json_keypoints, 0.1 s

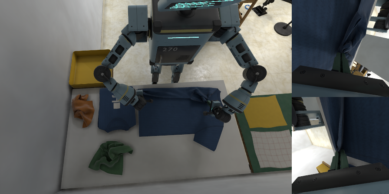R 243 -257 48, -70 0 -72, 72 1 -70, 4. L 351 281 53, -70 -1 -72, -72 0 70, 3. Base. Camera 685 -235 1114, -35 2 -94, 4 100 1
{"right": {"points": [326.9, -256.6, 133.8, 234.8, -256.7, 56.0, 252.0, -256.5, 39.3]}, "left": {"points": [434.4, 282.3, 139.3, 342.4, 281.3, 61.5, 358.8, 281.4, 45.5]}, "base": [0.0, 0.0, 0.000]}

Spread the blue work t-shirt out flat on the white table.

{"right": {"points": [327.1, -256.7, 133.7, 229.1, -256.9, 61.6, 257.7, -256.6, 33.8]}, "left": {"points": [434.7, 282.5, 139.3, 336.5, 281.5, 67.5, 365.0, 281.7, 39.6]}, "base": [-0.1, 0.0, 0.000]}
